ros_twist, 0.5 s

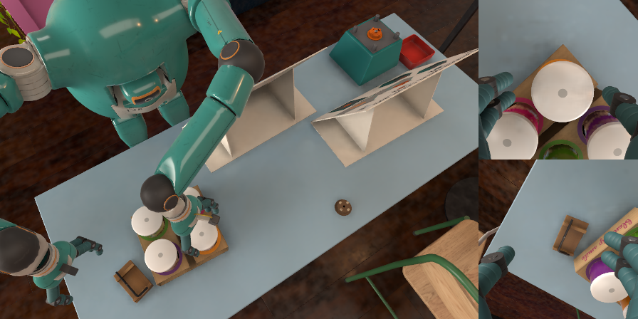R 541 -309 939, 6 0 -100, -68 73 -4, 95, tips 0 -57 145, 12 56 146, -12 55 147. L 574 -25 898, 18 18 -97, 69 -73 -1, 95, tips 0 57 146, 12 -56 147, -12 -55 147. Base. Camera 786 -31 1706, -38 20 -90, 48 88 -1

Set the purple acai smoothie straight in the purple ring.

right_twist: {linear: {x: 0.000, y: 0.000, z: 0.000}, angular: {x: 0.00, y: 0.00, z: 0.00}}
right_gripper: {position: 0.096}
right_thumb: {thumb_x: 0.000, thumb_y: 0.000, thumb_z: 0.000}
right_index: {index_x: 0.000, index_y: 0.000, index_z: 0.000}
right_middle: {middle_x: 0.000, middle_y: 0.000, middle_z: 0.000}
left_twist: {linear: {x: 0.012, y: 0.175, z: 0.068}, angular: {x: 0.00, y: 0.00, z: 0.00}}
left_gripper: {position: 0.096}
left_thumb: {thumb_x: 0.000, thumb_y: 0.000, thumb_z: 0.000}
left_index: {index_x: 0.000, index_y: 0.000, index_z: 0.000}
left_middle: {middle_x: 0.000, middle_y: 0.000, middle_z: 0.000}
cmd_vel: {linear: {x: 0.000, y: 0.000}, angular: {z: 0.000}}
